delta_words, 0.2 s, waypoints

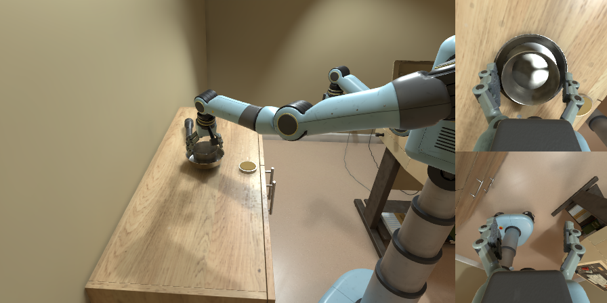R 470 583 1193, 0 100 0, 75 0 66, 104. L -85 575 951, -9 96 28, 95 0 31, 104. Camera 1482, 0 52 85, 100 -1 0

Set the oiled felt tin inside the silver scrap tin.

R right 0 L right 1 up 20 open 1
